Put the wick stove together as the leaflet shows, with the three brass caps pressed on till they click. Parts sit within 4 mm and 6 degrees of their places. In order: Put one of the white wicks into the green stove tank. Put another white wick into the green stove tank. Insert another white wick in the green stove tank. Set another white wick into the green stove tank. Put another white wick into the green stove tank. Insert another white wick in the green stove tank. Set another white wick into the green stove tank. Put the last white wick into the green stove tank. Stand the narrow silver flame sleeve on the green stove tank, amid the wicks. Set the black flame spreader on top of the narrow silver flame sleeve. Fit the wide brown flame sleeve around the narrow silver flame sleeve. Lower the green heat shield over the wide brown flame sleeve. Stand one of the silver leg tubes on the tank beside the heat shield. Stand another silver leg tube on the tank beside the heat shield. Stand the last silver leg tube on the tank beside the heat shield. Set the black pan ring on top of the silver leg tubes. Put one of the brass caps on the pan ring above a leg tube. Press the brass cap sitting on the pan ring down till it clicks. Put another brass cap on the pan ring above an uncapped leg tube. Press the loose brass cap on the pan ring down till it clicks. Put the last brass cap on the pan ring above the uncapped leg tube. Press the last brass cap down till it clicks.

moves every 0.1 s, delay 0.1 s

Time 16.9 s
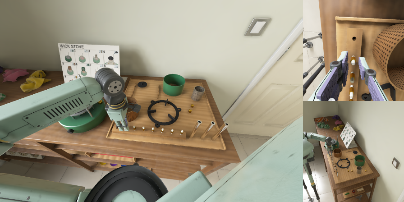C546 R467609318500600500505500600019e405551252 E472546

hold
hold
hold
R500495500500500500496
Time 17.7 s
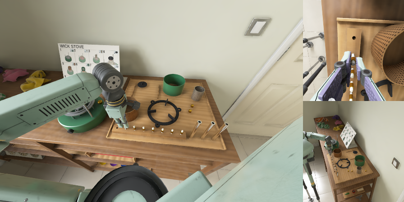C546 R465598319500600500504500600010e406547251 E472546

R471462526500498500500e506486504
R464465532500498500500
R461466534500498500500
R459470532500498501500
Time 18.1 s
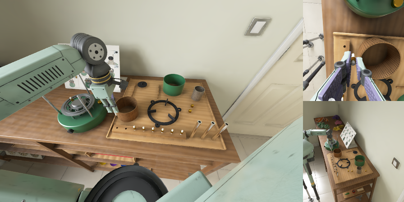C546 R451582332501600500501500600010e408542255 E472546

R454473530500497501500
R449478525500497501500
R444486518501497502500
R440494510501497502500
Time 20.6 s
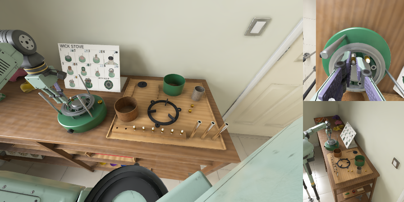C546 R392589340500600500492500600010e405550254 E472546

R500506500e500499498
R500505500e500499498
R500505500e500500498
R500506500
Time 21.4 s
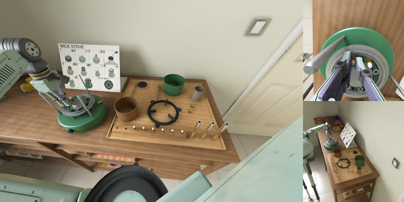C546 R393594341500600500492500600010e405551253 E472546

hold
R500500500500500500510
R500500500500500500508
hold
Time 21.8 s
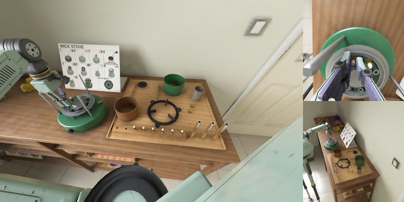C546 R393594341500600500492500600016e405551253 E472546

hold
hold
R500493500
R502482500
R514475501
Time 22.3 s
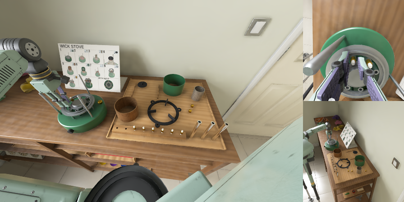C546 R393591340500600500492500600018e406549253 E472546

R531475503500501500500
R546483505500502500500
R555493506500502500500
R560498505500502500500
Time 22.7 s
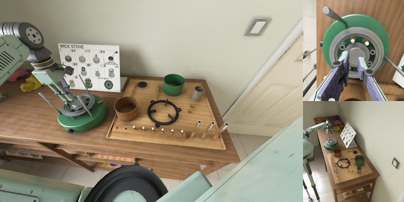C546 R408583342500600500494500600018e408544255 E472546

R560501502500502500500
R560503497500503499500
R559504492500503499500
R556506485500502499500
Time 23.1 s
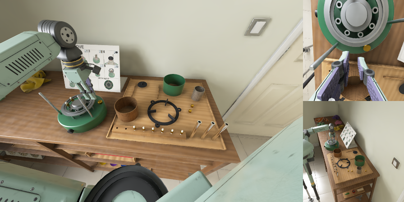C546 R438583342499600500498500600018e409541258 E472546

R555508478500502499500
R551510472500502499500e502493493
R549511467500503499504e498503496
R547511465e495513503
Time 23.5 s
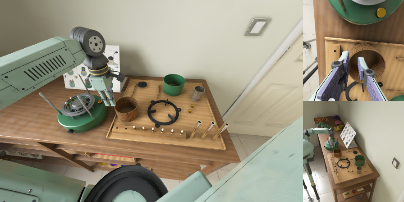C546 R460587330499600501502499600018e410539256 E472546

R546512465499502499500
R537510472
R527508479499501499500
R515508488500501498500
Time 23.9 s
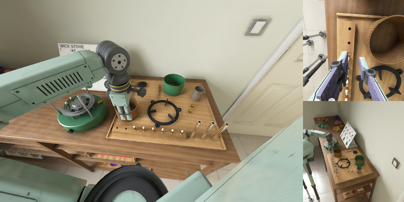C546 R477592318499600500504500600022e410540258 E472546

R506510496
R501509500
R500504500
hold
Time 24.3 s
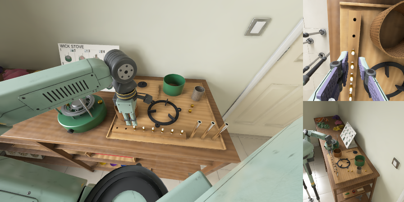C546 R478595317500600501504499600022e409541258 E472546

hold
R500501500
R500509501
R500518501
R500525500
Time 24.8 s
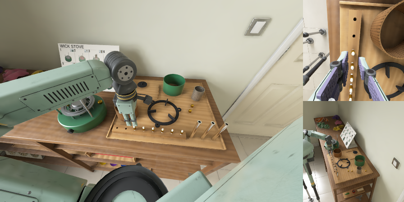C546 R478598317500600500504500600022e409542259 E472546

R500528500500501500500
R500522500
R500514500500500500485
R500506500
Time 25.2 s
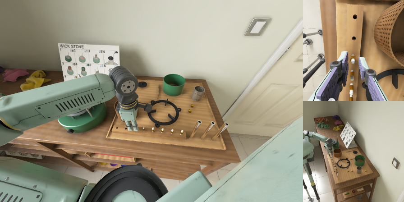C546 R478608317500600500505500600022e407546260 E472546

hold
hold
hold
hold
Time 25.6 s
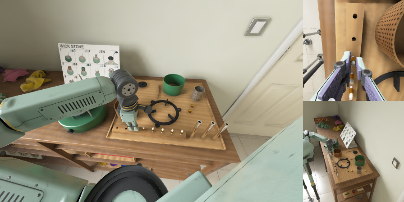C546 R478609317500600500505500600011e407546260 E472546

R500498500
R500488500
R498476500
R491468504500503500500
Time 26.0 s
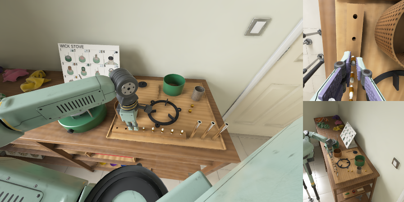C546 R478603317500600501505499600010e408544259 E472546

R481464510499507501500
R467465517499509501492
R455467523500510500500
R451472524500511500500
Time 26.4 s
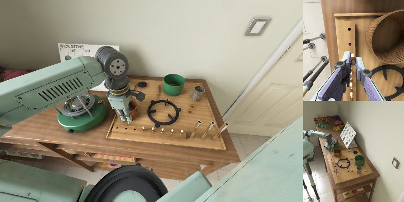C546 R467590322500600500515500599010e407545256 E472546

R449473526500513501500e498504499
R450477526500513501500e504489498
R448480527500513501500e505487500
R445485527501513502500e502497507
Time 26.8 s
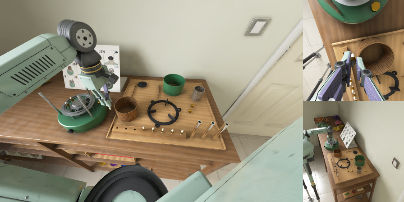C546 R442577334501600499536500593010e408544256 E472546

R443490529501513501500e501502512
R445497529500513501500e504494512
R444500528500513502500e505495515
R445503528501512502500e503503520
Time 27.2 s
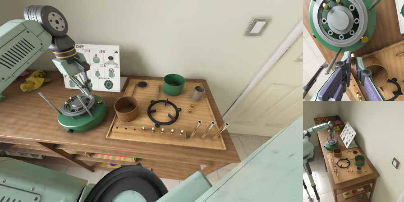C546 R421575345501600499552500586010e409543262 E472546

R448508526501510501500
R463514519501508501500
R477519512501506502500
R489519505501504502500
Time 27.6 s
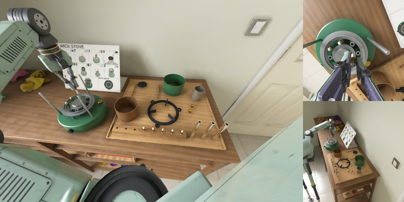C546 R401580355501600500564500577010e409547269 E472546

R496517502
R499510500
hold
hold
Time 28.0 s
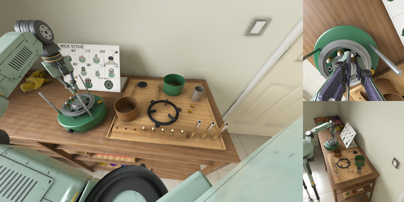C546 R400585355500600500565500576010e408549268 E472546

hold
R501500501
R501502501
R501504502
R501505501
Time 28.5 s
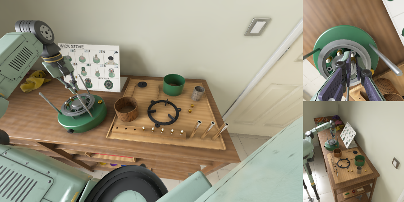C546 R401585355500600500565500576010e408550269 E472546

R501506501
R500506500
R499505500
R500506500
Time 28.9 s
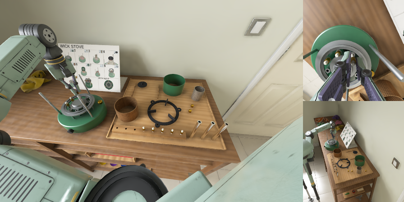C546 R401588356500600500565500576010e408551269 E472546

R500506500
R500505500
R500505500
R500506500
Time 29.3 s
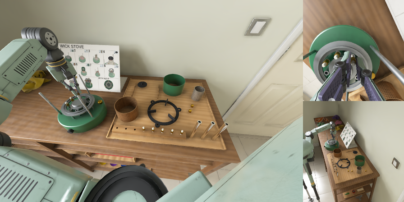C546 R401590356500600500565500576010e407552268 E472546

R500506500
R500506500
R500504500
hold
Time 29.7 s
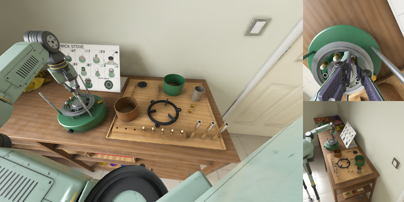C546 R401592355500600500565500576010e407553268 E472546

hold
R500500501500500500510
R500500501500500500508
hold
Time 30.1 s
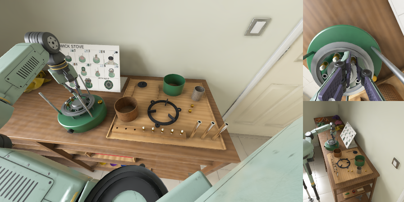C546 R401593356500600500565500576017e407553268 E472546

hold
R501496499
R502486499
R507477496500498500500
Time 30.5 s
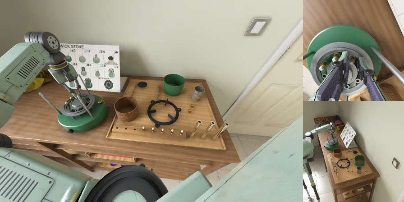C546 R401590355500600501565500576018e407552268 E472546

R523475489500494500500
R540479482500491500500
R550489477499490500500
R555496475499489499500
